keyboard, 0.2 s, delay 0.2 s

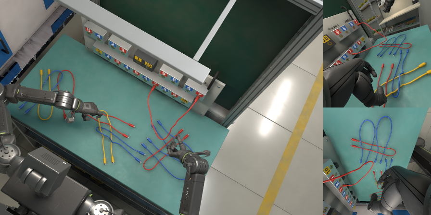R 238 1424 430, -35 12 93, -23 95 -21, 14, tips 14 21 90, 14 58 92, 5 37 62, -8 34 56, -18 32 50. L -126 1557 549, 11 98 -18, -96 6 -26, 14, tips 15 -20 91, 15 -58 91, 5 -37 62, -9 -34 55, -18 -33 50. Base. Camera 1710, 12 92 37, 99 -13 0

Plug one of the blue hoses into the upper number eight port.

R> a40 f6 s4 k8 e3 j11 L> f25 w2 e1
